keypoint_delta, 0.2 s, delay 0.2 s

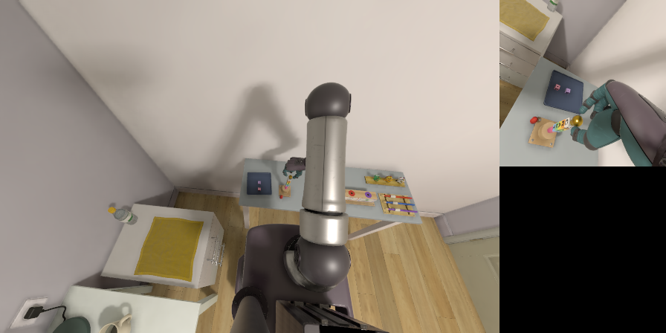R 208 807 436, 0 100 2, -95 0 31, 14, tips 15 26 124, 15 67 125, 6 43 74, -10 41 65, -22 40 59. Base. Head 5 59. Camera 997, 0 85 52, 100 0 0

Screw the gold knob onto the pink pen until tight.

R503500498496499535505500461t500500500i500500500m500500500r500500500l500499501 B500500500
